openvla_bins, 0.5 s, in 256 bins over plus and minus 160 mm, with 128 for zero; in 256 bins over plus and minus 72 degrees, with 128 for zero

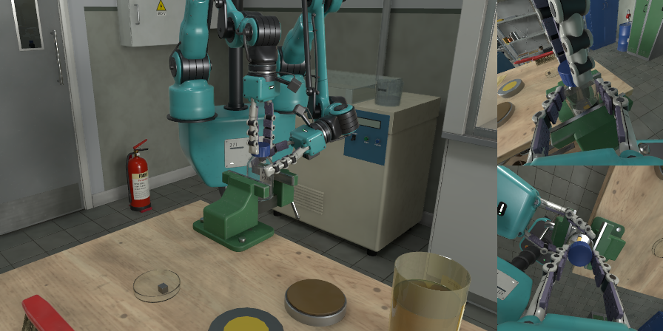R 29 -54 1052, -1 94 34, -60 27 -75, 43. L 35 -3 1075, -84 46 -29, -46 -30 84, 64. Camera 505, 1 -94 -34

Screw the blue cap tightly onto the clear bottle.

127 111 124 128 127 128 140 143 115 133 128 128 128 200
